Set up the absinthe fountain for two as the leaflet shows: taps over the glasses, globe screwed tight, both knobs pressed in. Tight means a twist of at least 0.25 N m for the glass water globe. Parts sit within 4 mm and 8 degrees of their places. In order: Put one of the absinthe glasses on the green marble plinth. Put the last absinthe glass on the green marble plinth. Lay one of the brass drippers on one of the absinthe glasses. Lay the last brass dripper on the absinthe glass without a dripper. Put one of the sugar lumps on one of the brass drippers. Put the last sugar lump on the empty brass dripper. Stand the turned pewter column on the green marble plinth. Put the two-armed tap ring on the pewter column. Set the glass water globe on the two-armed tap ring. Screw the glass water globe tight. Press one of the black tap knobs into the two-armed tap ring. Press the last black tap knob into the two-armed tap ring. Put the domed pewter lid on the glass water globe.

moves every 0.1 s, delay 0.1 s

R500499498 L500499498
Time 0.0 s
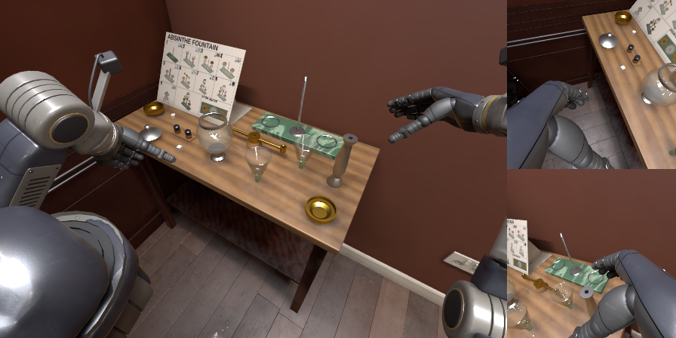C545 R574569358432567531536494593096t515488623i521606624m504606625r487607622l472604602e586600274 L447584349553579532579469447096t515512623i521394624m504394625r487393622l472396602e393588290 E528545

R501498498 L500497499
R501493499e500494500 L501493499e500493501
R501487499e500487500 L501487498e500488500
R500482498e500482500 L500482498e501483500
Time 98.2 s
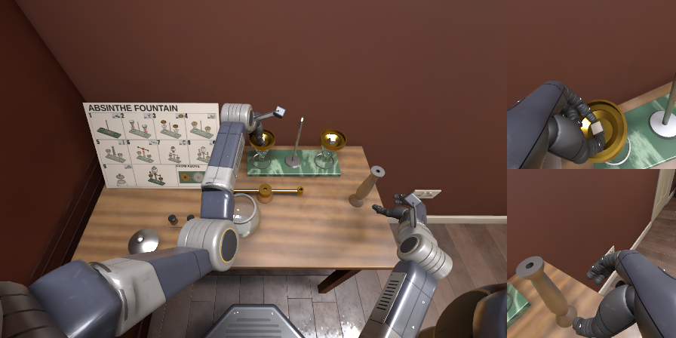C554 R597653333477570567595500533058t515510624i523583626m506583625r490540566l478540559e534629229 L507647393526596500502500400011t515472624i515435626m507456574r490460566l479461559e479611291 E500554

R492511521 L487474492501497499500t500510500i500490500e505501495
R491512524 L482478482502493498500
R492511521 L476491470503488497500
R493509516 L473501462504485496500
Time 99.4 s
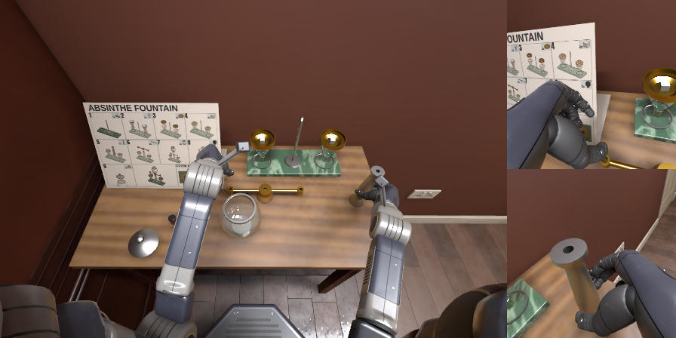C554 R591662351476570568594500533037t515521625i523573626m506572625r490540566l478540559e543632237 L478641358531589532556510417026t515482624i515425626m506456574r490460566l478461560e457633251 E500554

Rt500504500i500498500m500499500 L474511469504484496500
Rt501513497i499495498m500496498r500500499l501500499 L474512471504484495500
Rt503526491i498490495m499491495r500500497l501500498 L474513472504484495500
Rt503533487i498482494m499484493l501500497 L474514474504483496500
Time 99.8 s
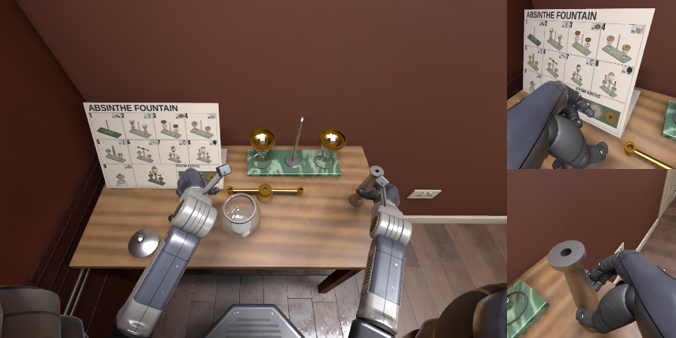C554 R591662351477570568594500533031t515523625i524569626m506570626r490540566l479540559e544632237 L467646346528585545575510435026t515482624i515425626m506456574r490460566l478461560e436632240 E500554

Rt503531488r500500497 L474515476504483496500
Rt503532488i498480494m500482493r500500497l500500498 L474516477504484496500e474489488
Ri497480494r500500497l500500498 L474517478504484496500e478489490
Rr500500497l500500498 L475517480504483495500
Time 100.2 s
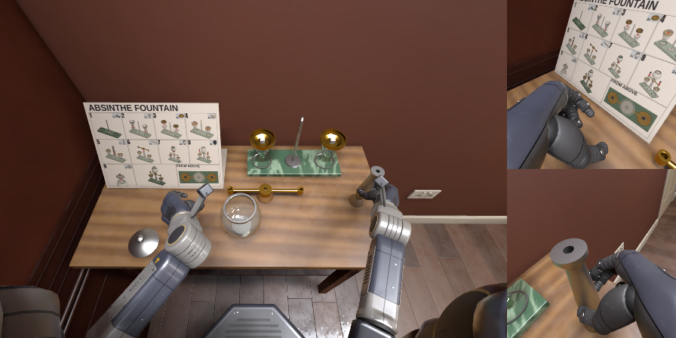C554 R591662351476570568594500533028t515525624i525568625m506569625r490540562l479540556e544632237 L455652335520580557590509457026t515482624i515425626m506456574r490460566l478461560e421627233 E500554

L475517481504483495500
Rr500501497l500501498 L475518481504483496500
L475518481504484496500
L478515483504486496500
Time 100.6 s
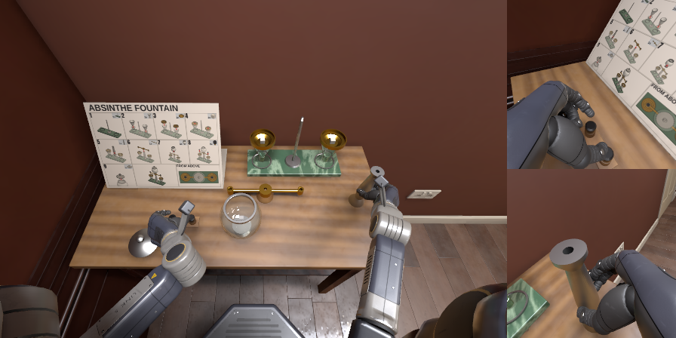C554 R591662351476570568594500533028t515525624i524568626m507569625r490540559l479540554e544632237 L443660327509575566598504481026t515482624i515425626m506456574r490460566l478461560e416624228 E500554

Rr499501499l500501498 L483511487503489497500
L490506492502493498500
L496503496
Rr500501499
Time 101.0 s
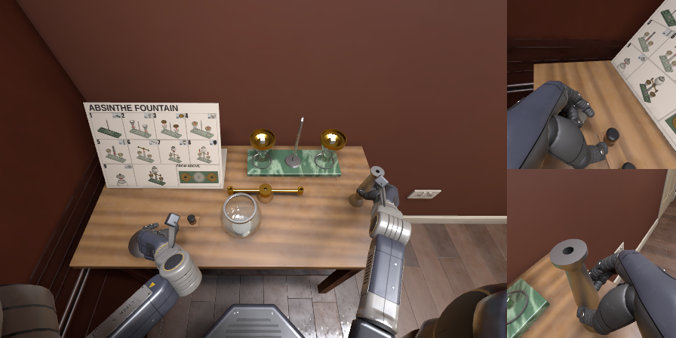C554 R591662351476570568594500533028t515525624i524568626m507569625r490541557l478541551e544632237 L435665322501571571600500498026t515482624i515425626m506456574r490460566l478461560e415622225 E500554

hold
hold
hold
R500491499
R499481500
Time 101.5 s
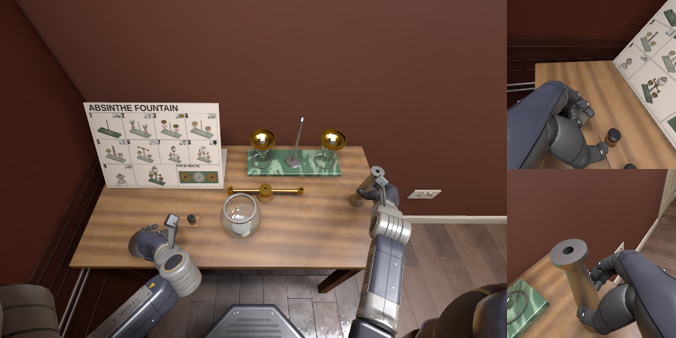C554 R591662351476570567594500533028t515525624i524568626m507569625r490542556l478542551e544632237 L435665322501571570600500499026t515482624i515425626m506456574r490460566l478461560e415622225 E500554

R494467504
R487457508500501500500
R481452513500502500500t506533487r500501500
R478453515501502500500
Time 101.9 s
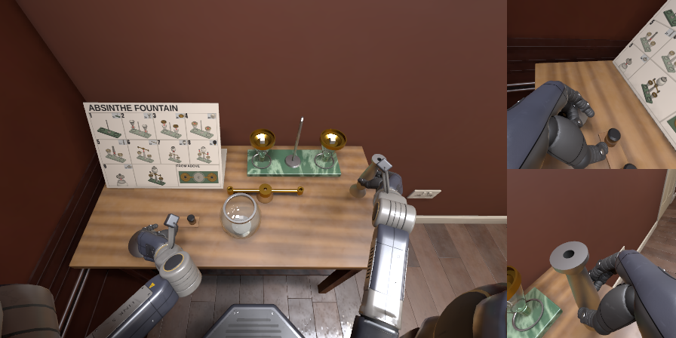C554 R587647354477570568595500532028t514525624i524567626m507569625r490542556l478542551e546633239 L435665322501571571600500499026t515482624i515425626m506456574r490460566l478461560e415622225 E500554

R477454516501502500500
R477454517500502500500
R476454517500502500500e532496540
R475455517500502500500
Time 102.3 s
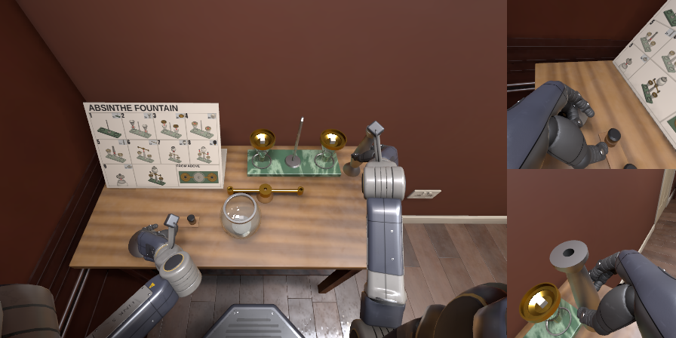C554 R577627362480570569596500528028t515525624i524567626m507569625r490543556l478542551e557634249 L435665322501571570600500499026t515482624i515425626m506456574r490460566l478461560e415622225 E500554

R475457518500502500500
R471459520500502500500
R468463522500503500500
R466467524500503500500
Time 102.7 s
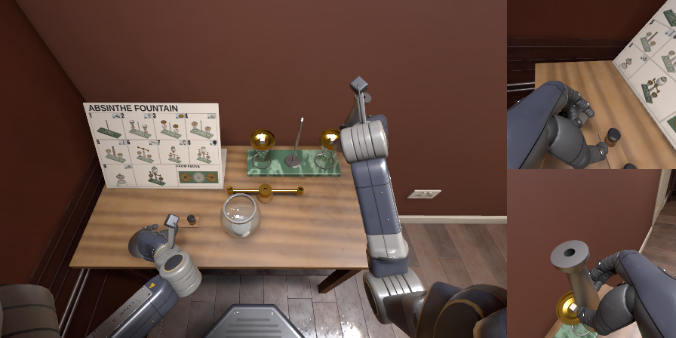C554 R565609371483570569597500524028t515525624i524567626m507568625r490543556l478542551e568628271 L435665322501571570600500499026t515482624i515425626m506456574r490460566l478461560e415622224 E500554

R463473526500503500500
R461479528501503500500
R460484528501503500500
R462488526500503500500e480474532
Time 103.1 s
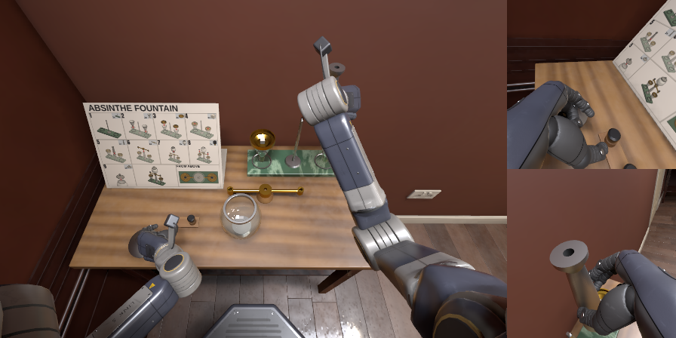C554 R548599384486570570598500519028t515525624i524567626m507568625r490543556l478542551e565617293 L435665322501571570600500499026t515482624i515425626m506456574r490460566l478461560e415622224 E500554

R474496517e486483520
R488503508501501500500e493495507
R497503501e498500501
hold
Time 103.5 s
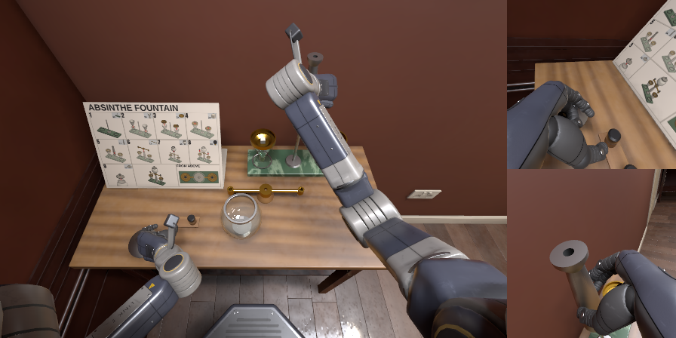C554 R539598391489570571599500516028t515525624i524567626m507568625r490543556l478542551e559609302 L435665322501571570600500499026t515482624i515425626m506456574r490460566l478461560e415622224 E500554

R501499498
hold
hold
hold
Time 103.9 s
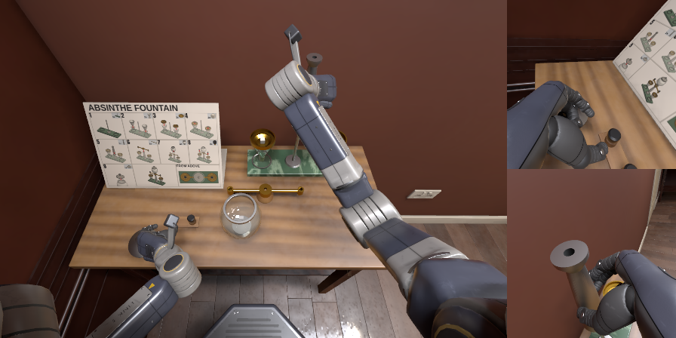C554 R539599391489570571599500516028t515525624i524567626m507568625r490543556l478542551e558610302 L435665322501571570600500499026t515482624i515425626m506456574r490460566l478461560e415622224 E500554

hold
R501499498500500501500
R502500499499500501500
R502502500499500501500
R502503499499500501500
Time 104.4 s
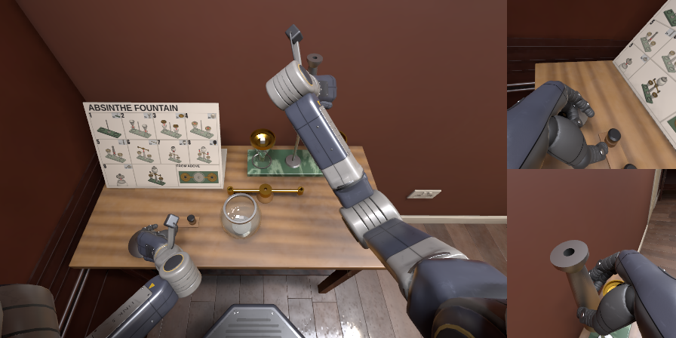C554 R539599391488570570599501516028t515525624i524567626m507568625r490543556l478542551e558610302 L435665322501571570600500499026t515482624i515425626m506456574r490460566l478461560e415622224 E500554

R502503499499500501500
R501503499
R500503498
R500503498
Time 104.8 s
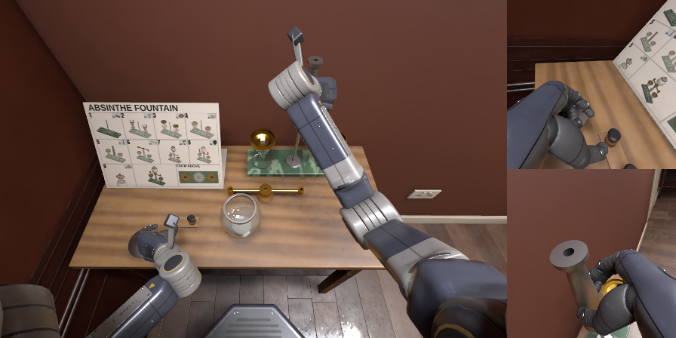C554 R539601391487571569599502516028t515525624i524567626m507568625r490543556l478542551e558610301 L435665322501571570600500499026t515482624i515425626m506456574r490460566l478461560e415622224 E500554

R500503498t506534487
R501504498
R501504498
R501503498
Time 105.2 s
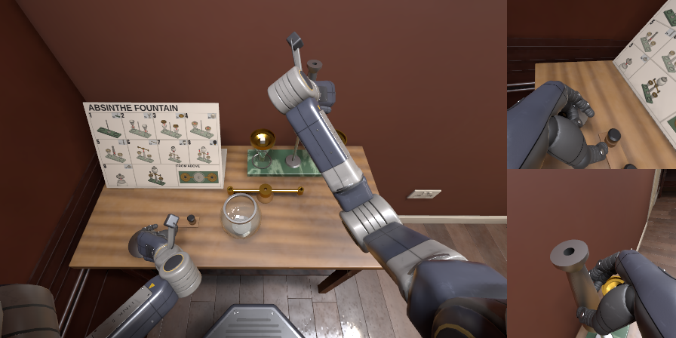C554 R539604391487571569599502516028t516525624i524567626m507568625r490543556l478542551e558611300 L435665322501571570600500499026t515482624i515425626m506456574r490460566l478461560e415622224 E500554

R500503498
R500502499
R500501499
R500500498
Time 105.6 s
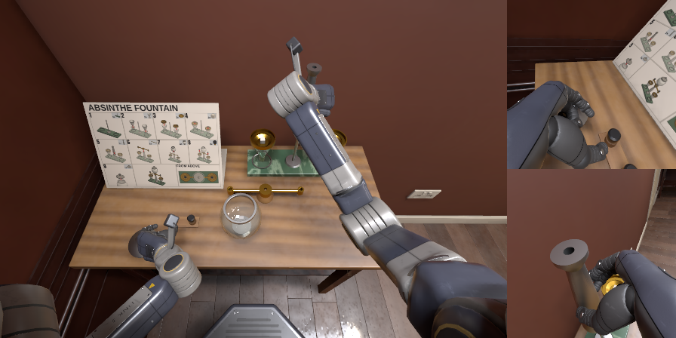C554 R539606391487571569599502516028t516525624i524568626m507568625r490543556l478542551e558612299 L435665322501571570600500499026t515482624i515425626m506456574r490460566l478461560e415622224 E500554

hold
hold
R500508498
R500519498
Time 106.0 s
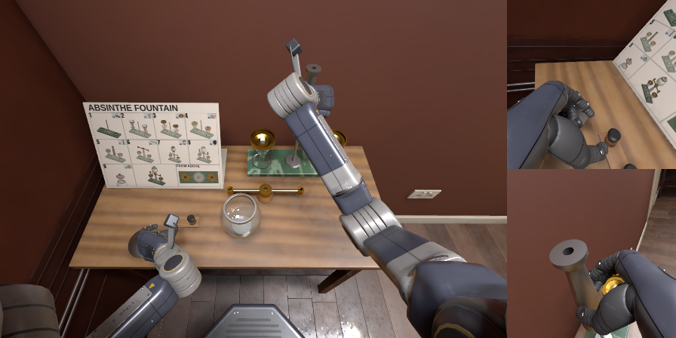C554 R539606391487571569599502516028t516525624i524567626m507568625r490543556l478542551e558612299 L435665322501571570600500499026t515482624i515425626m506456574r490460566l478461560e415622224 E500554

R501532498
R500540499
R500545499e503512484
R500545498e503510485
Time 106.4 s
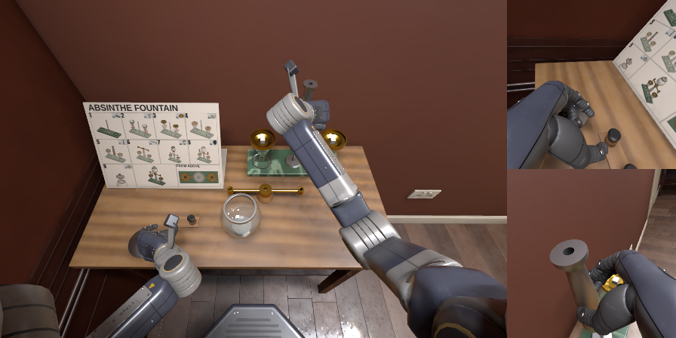C554 R539620392487571569599502516028t516525624i524568626m507568625r490543556l478542551e559618293 L435665322501571570600500499026t515482624i515425626m506456574r490460566l478461560e415622224 E500554

R500545498e501510486
R500545499e499508488
R500540499e499506491
R500534498t504534487
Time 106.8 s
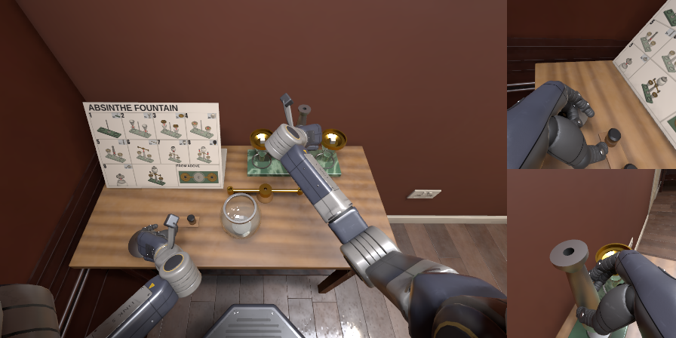C554 R539641392487571569599502516028t516524624i524567626m507568625r490543556l478542551e559622287 L435665322501571570600500499026t515482624i515425626m506456574r490460566l478461560e415622224 E500554

R500525498
R500516499
R500509499
R500505498
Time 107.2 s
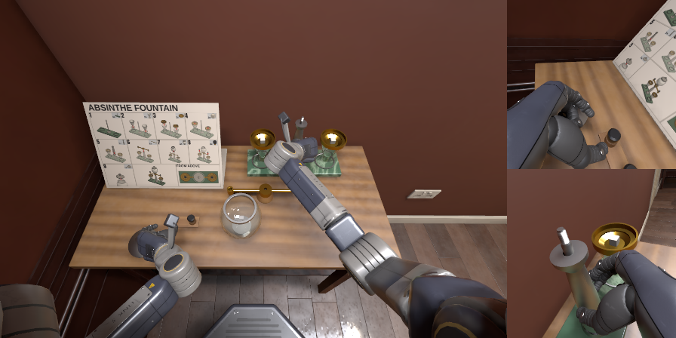C554 R539654392487571569599502516028t516525624i524567626m507568625r490543556l478542551e559623285 L435665322501571570600500499026t515482624i515425626m506456574r490460566l478461560e415622224 E500554

R500502498
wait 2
R500500499t502518495i499491497m499491497
Rt499500500i500499500m500499500
Rt500499500i500501500m500501500
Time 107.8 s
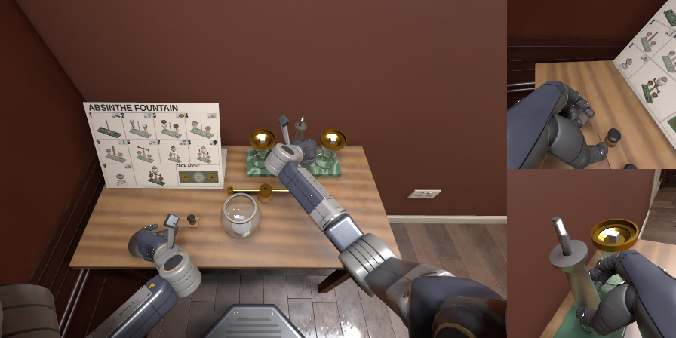C554 R539655392487571569599502516029t516524624i524568625m506568625r490543556l478542551e558624284 L435665322501571570600500499026t515482624i515425626m506456574r490460566l478461560e415622224 E500554

Rt500498500i500503500m500503500
Rt500497500i500504500m500504500
Rt500493500i499507500m500508500r500499502l500499501
Ri499507500m500507500r500498504l501497503
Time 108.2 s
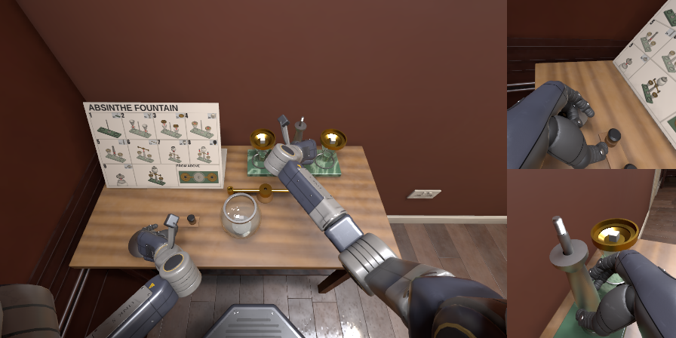C554 R539656392487571569599502516037t515521624i524572626m507573625r490543556l478542551e558624285 L435665322501571570600500499026t515482624i515425626m506456574r490460566l478461560e415622224 E500554

Rt500496500m500503500r500499503l501498505
Rt500499500i500502500r500499506
Rl500500502
Rr500499505l500500502
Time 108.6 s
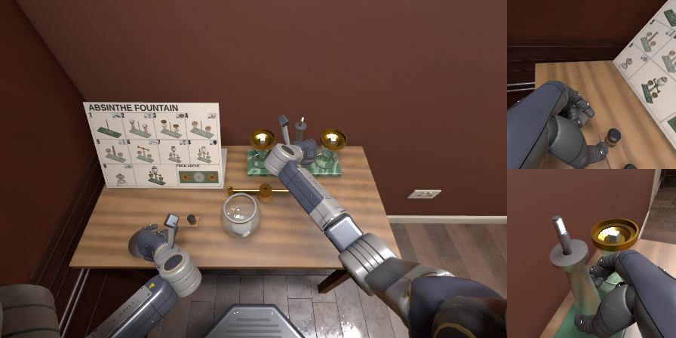C554 R539656392487571569599502516047t515516624i523578626m507577625r490541562l479539556e558624285 L435665322501571570600500499026t515482624i515425626m506456574r490460566l478461560e415622224 E500554

Rt500501500r500500502
Rr500500502l500500502
hold
Rl500500502
R501497495
R503493489
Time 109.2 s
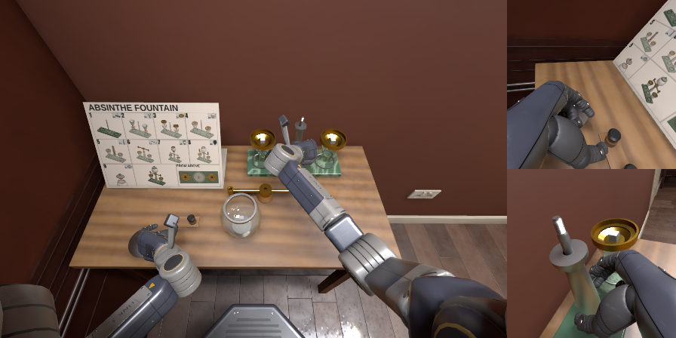C554 R539656392487571569599502516046t515516625i524578626m507577625r490540566l478539558e558624285 L435665322501571570600500499026t515482624i515425626m506456574r490460566l478461560e415622224 E500554

R504489480
R505485472
R503485468500496499500t500492500i500507500m500508500
R497490469498490497500
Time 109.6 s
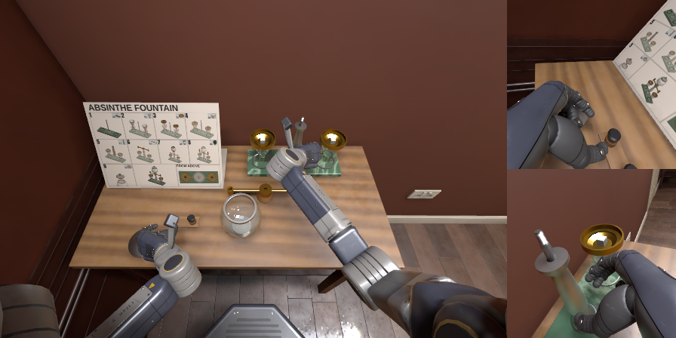C554 R541651383487571569599502516046t515516625i524578626m507577625r490540566l478539559e560627277 L435665322501571570600500499026t515482624i515425626m506456574r490460566l478461560e415622224 E500554

R492496474496485496500
R489502481495483496500
R487505486496483496500
R487505487496483496500i500501500
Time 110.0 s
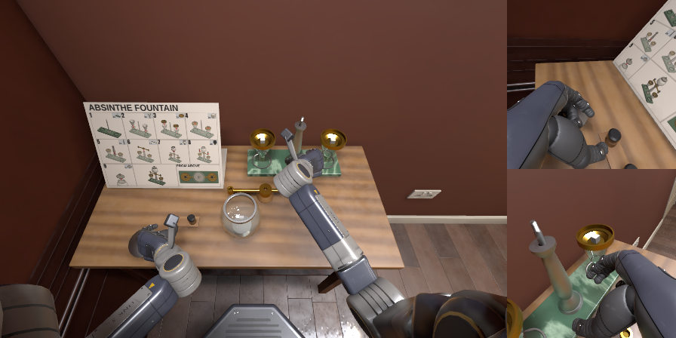C554 R537649372477575562593499536061t515509625i524585626m507585625r490540566l478539559e560631264 L435665322501571571600500499026t515482624i515425626m506456574r490460566l478461560e415622225 E500554

R487505487495482496500
R486505487495482496500
R486506487496483496500
R487506487496483496500
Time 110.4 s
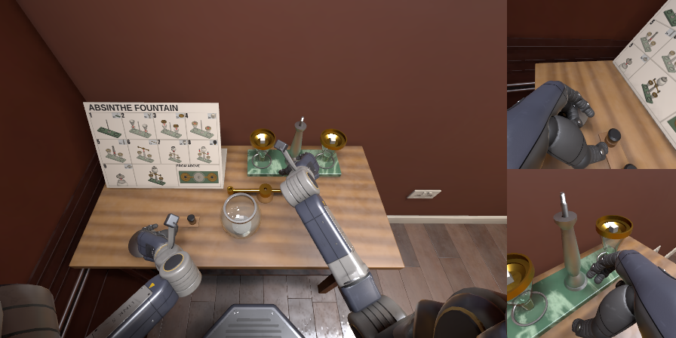C554 R530652366467581548580497560062t515508624i524585626m507585625r490540566l478539559e559633257 L435665322501571570600500499026t515482624i515425626m506456574r490460566l478461560e415622225 E500554

R487505488496483496500
R486505488495482495500
R486505488495482495500
R487505488496483496500
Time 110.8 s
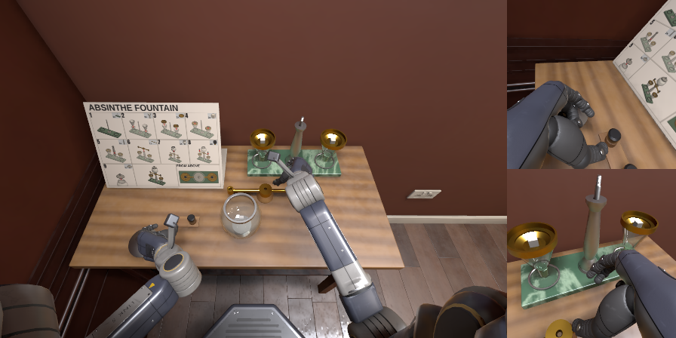C554 R524655361462587533561497579062t515508624i524585626m507585625r490540566l478539559e558633253 L435665322501571570600500499026t515482624i515425626m506456574r490460566l478461560e415622225 E500554

R488505488496485497500
R490504491497488497500
R494502494498492498500
hold
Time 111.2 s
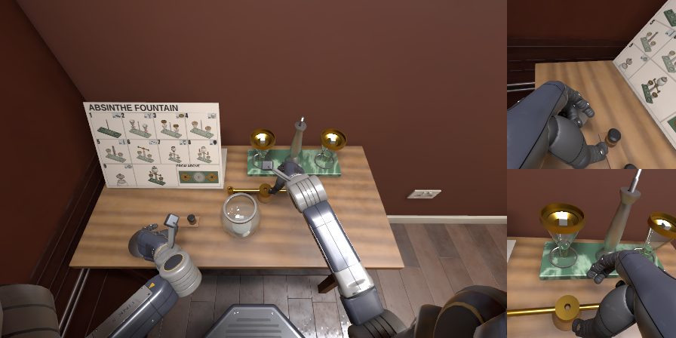C554 R518657356461590519541499591062t515508624i524585626m507585625r490540566l478539559e558633252 L435665322501571570600500499026t515482624i515425626m506456574r490460566l478461560e415622225 E500554

hold
hold
hold
R498506500
R494513501
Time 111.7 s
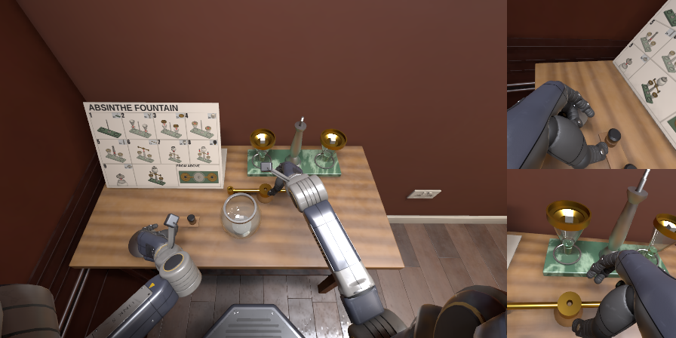C554 R518658355461591517539500592062t515508624i524585626m507585625r490540566l478539559e558633252 L435665322501571570600500499026t515482624i515425626m506456574r490460566l478461560e415622225 E500554

R491519503e504499505
R490523504
R491522503
R492518501
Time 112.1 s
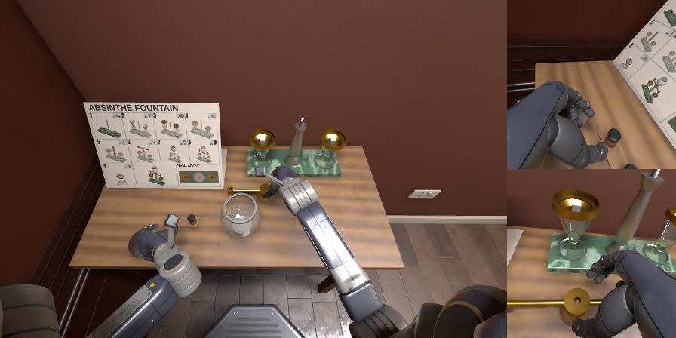C554 R514666357461591517539500592062t515508624i524585626m507585625r490540566l478539559e560633254 L435665322501571570600500499026t515482624i515425626m506456574r490460566l478461560e415622225 E500554

R495512501
R497507501
R499504500
hold
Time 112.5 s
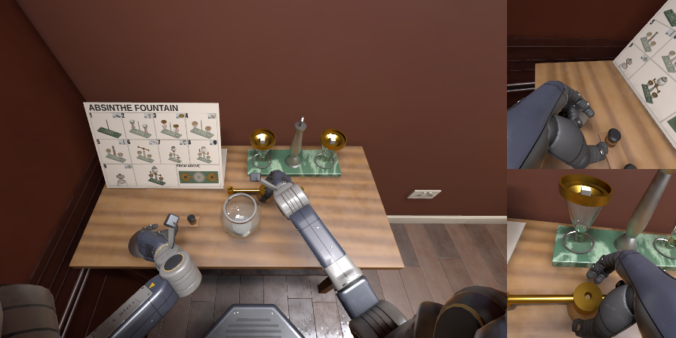C554 R511672358461591516539500592062t515508624i524585626m507585625r490540566l478539559e560633255 L435665322501571570600500499026t515482624i515425626m506456574r490460566l478461560e415622225 E500554

hold
Rt500504500i500497500m500496500
Rt500512500i500489500m500488500
Ri500489500m500488500
